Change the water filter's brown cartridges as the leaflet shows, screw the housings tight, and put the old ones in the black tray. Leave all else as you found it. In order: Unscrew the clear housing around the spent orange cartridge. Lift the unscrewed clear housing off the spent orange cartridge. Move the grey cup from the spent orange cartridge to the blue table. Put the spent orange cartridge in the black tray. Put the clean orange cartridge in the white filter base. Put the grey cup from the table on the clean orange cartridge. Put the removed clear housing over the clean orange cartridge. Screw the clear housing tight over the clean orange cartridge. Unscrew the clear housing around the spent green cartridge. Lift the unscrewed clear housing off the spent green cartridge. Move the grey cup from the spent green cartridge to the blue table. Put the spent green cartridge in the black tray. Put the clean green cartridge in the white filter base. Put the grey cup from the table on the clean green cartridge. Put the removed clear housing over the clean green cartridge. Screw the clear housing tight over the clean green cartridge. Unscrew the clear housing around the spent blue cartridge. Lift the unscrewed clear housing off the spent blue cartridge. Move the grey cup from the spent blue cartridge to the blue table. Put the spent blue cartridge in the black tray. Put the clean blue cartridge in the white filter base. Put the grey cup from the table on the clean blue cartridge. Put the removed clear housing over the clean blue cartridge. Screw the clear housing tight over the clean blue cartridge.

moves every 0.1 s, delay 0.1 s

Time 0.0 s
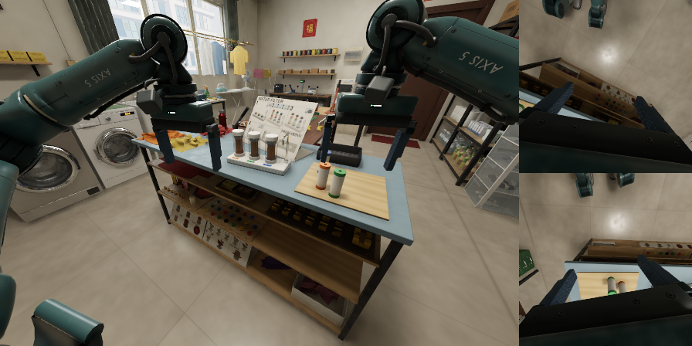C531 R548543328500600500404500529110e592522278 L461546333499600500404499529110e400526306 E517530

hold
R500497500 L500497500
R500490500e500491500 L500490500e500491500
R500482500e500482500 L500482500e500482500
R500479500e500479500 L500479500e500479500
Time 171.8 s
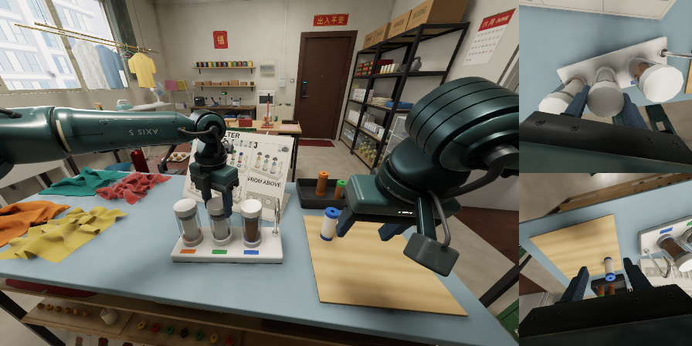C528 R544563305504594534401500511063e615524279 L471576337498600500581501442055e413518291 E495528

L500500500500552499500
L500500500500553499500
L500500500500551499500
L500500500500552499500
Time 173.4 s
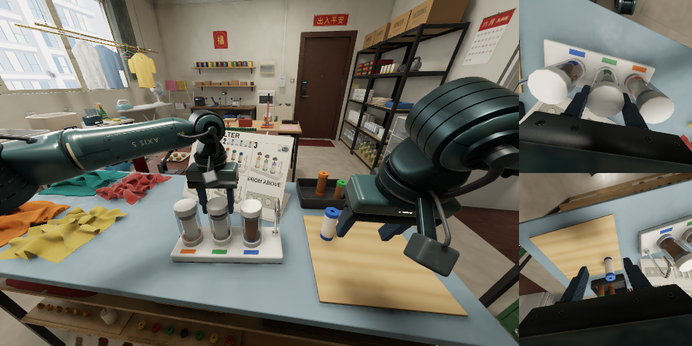C528 R544563305504594534401500511063e615524279 L471576337499600500400499500055e410529294 E495528

L500500500500500500512
hold
hold
L500500500500497499500
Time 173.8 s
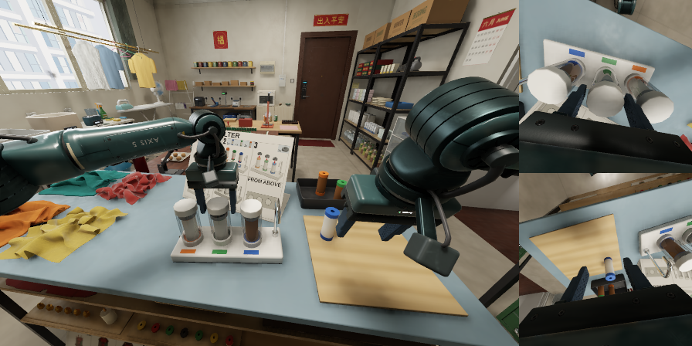C528 R544563305504594534401500511063e615524279 L471576337499600500400499500067e410529294 E495528

L500500500500485500500
L500500500499471500500e501494499
L501500500499459500500
L501500500500451500500
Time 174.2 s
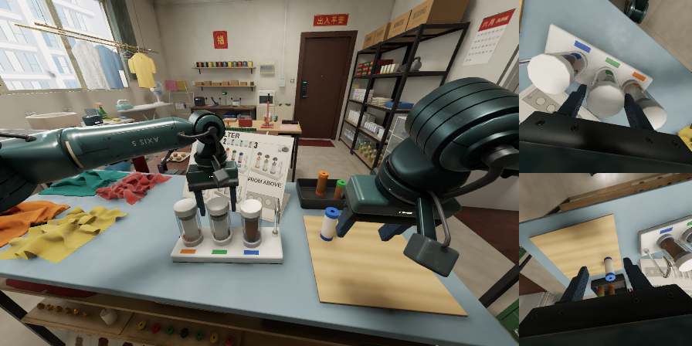C528 R544563305504594534401500511063e615524279 L471577337499600499405499469067e410529294 E495528

L500501500500450500500
L500501499500450500500
L500500499500450500500e501491497
L500500500500449500500
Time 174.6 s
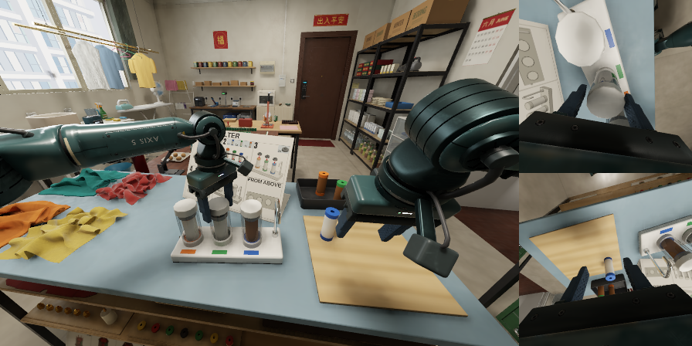C528 R544563305504594534401500511063e615524279 L472577337499600500453499412067e411526293 E495528

L500500500499448500500
L500500500499449500500
L500500500500449500500e501491497
L500500500500450500500
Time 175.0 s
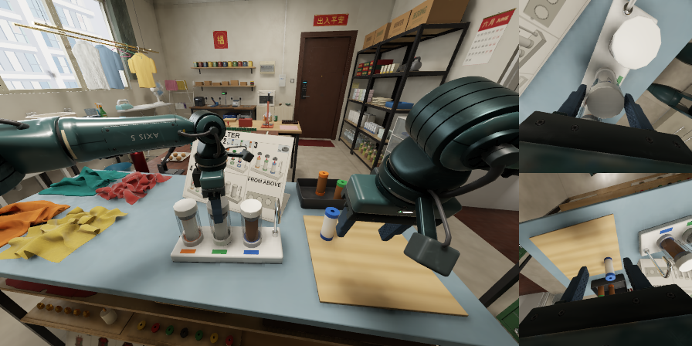C528 R544562305504594534401500511063e615524279 L472577337499600499529499404067e412523292 E495528

L500500500500450500500
L500500500500449500500
L500500500500449500500e504489497
L500500500500449500500
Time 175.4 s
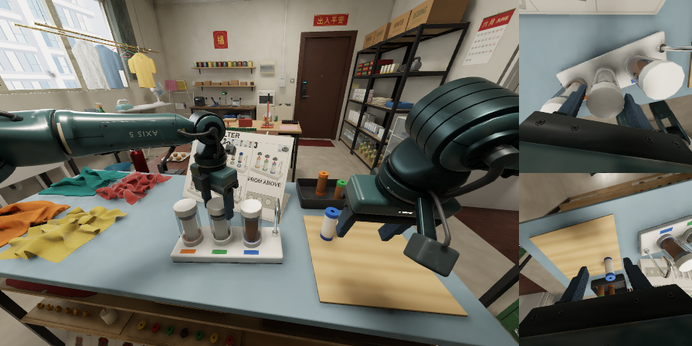C528 R544563305504594534401500511063e615524279 L472577337500600500588500452067e412519291 E495528

L500500500500449500500
L500500500499449500500
L500500500499448500500
L500500500500450500500e506488496
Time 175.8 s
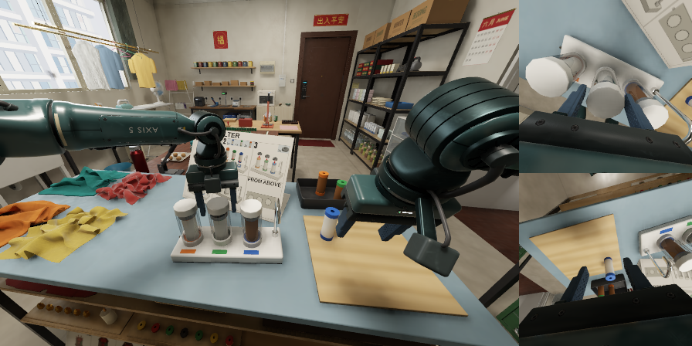C528 R544563305504594534401500511063e615524279 L472577337500600499596500528067e414515290 E495528

L500500500500450501500
L500500500499449501500
L500500500499448500500
L499500500500450500500
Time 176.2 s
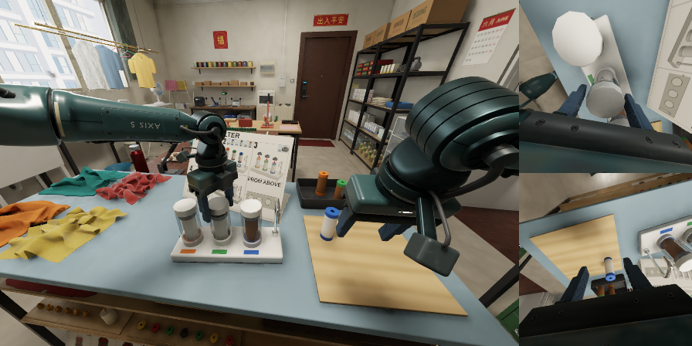C528 R544563305504594534401500511063e615524279 L472577337499600499549501587067e417510288 E495528

L500500499500462500500
L500500500500475500500
L500500500500488500500
L500500500
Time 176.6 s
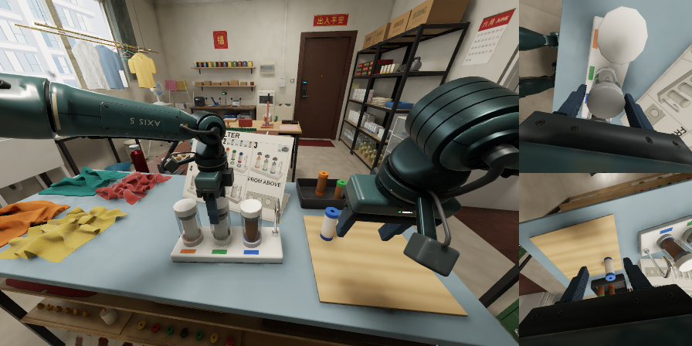C528 R544562305504594534401500511063e615524279 L472577337499600500501500600067e418507287 E495528

L500500500500500500500
L500500500500500500460
L500500500500500500460
L500500500500500500460
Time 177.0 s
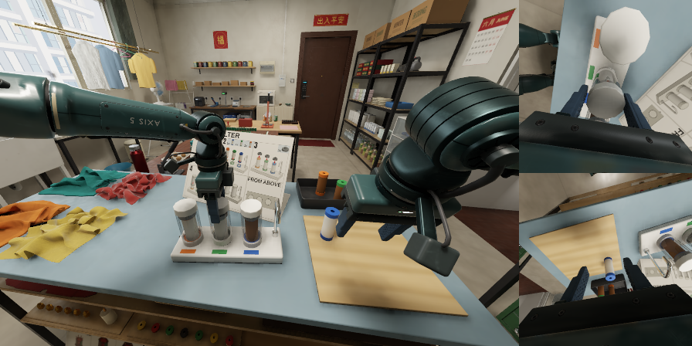C528 R544562305504594534401500511063e615524279 L472577337500600500500500600057e418507286 E495528

L500500499499500500460
L500500500499500500490
L500500499500500500490
L500500499500500500490
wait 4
L500500499500512500500
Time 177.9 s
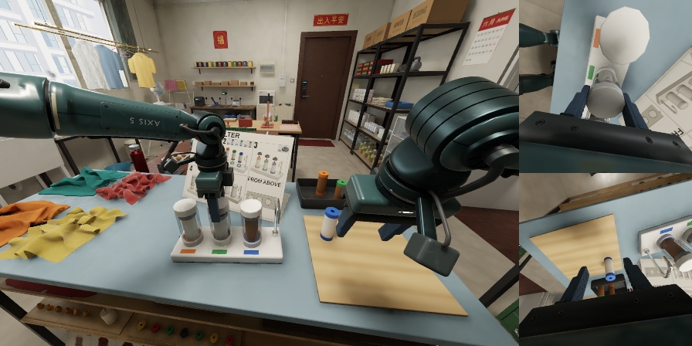C528 R544563305504594534401500511063e615524279 L472577337500600500499500600055e418507286 E495528

L500500499500526500500
L500500499500538500500e496506503
L500500499500548500500
L500500499500552500500
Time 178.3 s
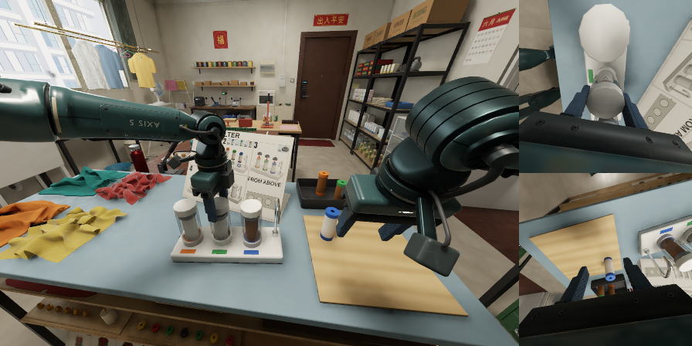C528 R544563305504594534401500511063e615524279 L472577337499600500533500594055e417509287 E495528

L500500499500552500500
L500500499500553500500
L499500499500552499500
L499499499501553499500
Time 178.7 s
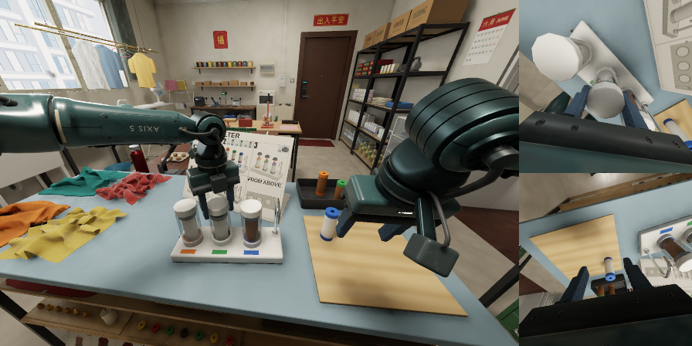C528 R544563305504594534401500511063e615524279 L472577337499600499590501543055e415514289 E495528

L499499499501552499500e496507502
L500499500501552499500
L500499500500552499500
L499499500500552499500
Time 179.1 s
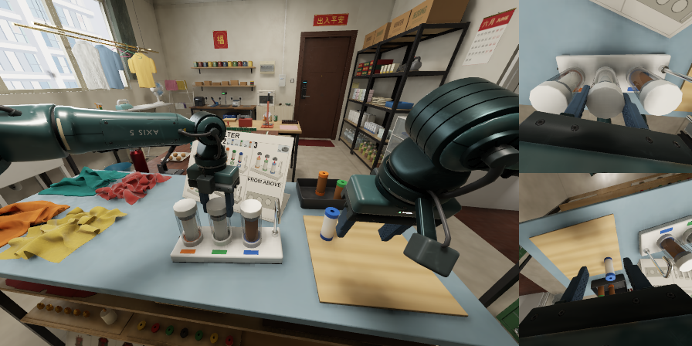C528 R544563305504594534401500511063e615524279 L471577337499600499594501466055e413518290 E495528

L499499500500552499500
L499499500500551499500
L499499500500552499500e496505500
L499499500500552499500
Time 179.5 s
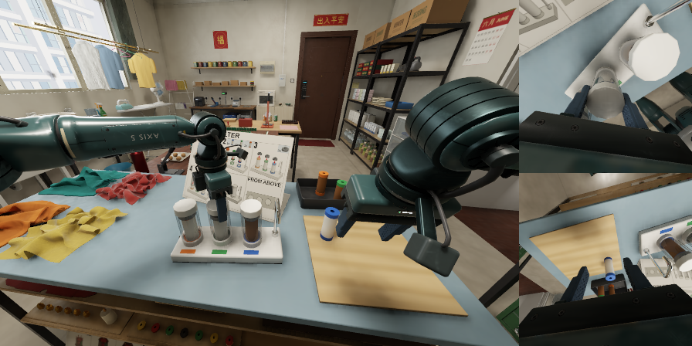C528 R544563305504594534401500511063e615524279 L471577337498600500542500409055e412522292 E495528

L499499500500552499500
L499499500500551499500
L500499501500551499500
L500499501500551499500
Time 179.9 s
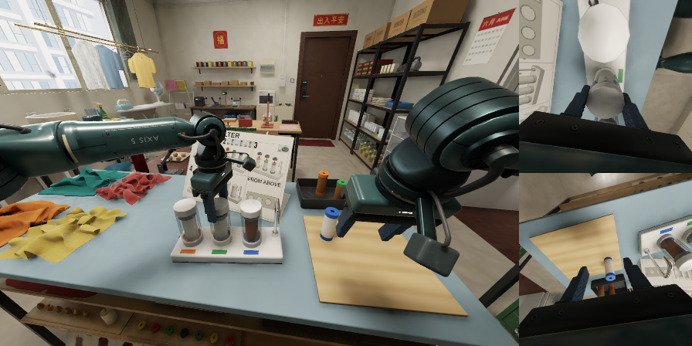C528 R544563305504594534401500511063e615524279 L471577337498600500465499406055e411525293 E495528

L500499501499551499500
L500499501499552499500
L500499500499550499500e500503501
L500499501499539499500
